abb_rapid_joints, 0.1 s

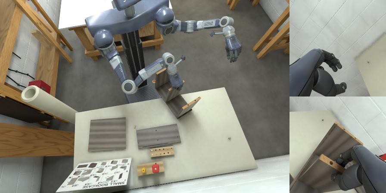R joints -11 71 -72 87 32 -100 76, 444 143 1051, 0 0 -100, 99 13 0, 8, tips 15 35 124, 24 58 126, 7 58 126, -10 42 56, -22 42 51. L joints 96 61 -51 89 93 -67 -44, 461 521 1163, 51 0 -86, -82 28 -49, 35, tips 15 -22 124, 24 -71 125, 7 -72 125, -10 -40 66, -21 -39 60. Torso joints 651. Base. Camera 839 -196 2031, -39 9 -91, 40 91 -8
T_ROB_R: MoveAbsJ [-11.3,71.5,-71.9,87.1,32.2,-100.0,76.3], vmax, fine, tool0;
T_ROB_R: g_MoveTo 8.1;
T_ROB_R: Set_thumb [15.5,35.0,123.6];
T_ROB_R: Set_index [24.3,57.8,125.5];
T_ROB_R: Set_middle [6.7,58.2,125.6];
T_ROB_R: Set_ring [-10.5,42.4,56.2];
T_ROB_R: Set_little [-22.1,42.1,51.0];
T_ROB_L: MoveAbsJ [96.3,61.4,-51.3,89.3,93.4,-66.6,-43.7], vmax, fine, tool0;
T_ROB_L: g_MoveTo 34.9;
T_ROB_L: Set_thumb [15.1,-21.7,124.5];
T_ROB_L: Set_index [23.6,-71.4,125.2];
T_ROB_L: Set_middle [6.5,-71.8,125.5];
T_ROB_L: Set_ring [-9.6,-39.9,65.7];
T_ROB_L: Set_little [-20.9,-39.3,59.7];
Set_torso [651.2];
Set_base [0.0,0.0,0.0];

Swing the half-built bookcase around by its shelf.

T_ROB_R: MoveAbsJ [-19.6,74.3,-70.0,74.2,31.0,-101.1,81.5], vmax, fine, tool0;
T_ROB_R: g_MoveTo 0.0;
T_ROB_R: Set_thumb [23.3,81.5,92.6];
T_ROB_R: Set_index [18.1,30.8,111.3];
T_ROB_R: Set_middle [4.0,31.5,107.9];
T_ROB_R: Set_ring [-10.7,42.6,56.1];
T_ROB_R: Set_little [-21.4,41.3,51.4];
T_ROB_L: MoveAbsJ [96.5,61.2,-51.4,89.5,93.5,-66.6,-43.7], vmax, fine, tool0;
T_ROB_L: g_MoveTo 35.2;
T_ROB_L: Set_thumb [15.3,-21.8,124.5];
T_ROB_L: Set_index [23.9,-72.2,124.9];
T_ROB_L: Set_middle [6.6,-71.8,125.5];
T_ROB_L: Set_ring [-9.7,-39.9,65.9];
T_ROB_L: Set_little [-21.0,-39.3,59.4];
Set_torso [652.1];
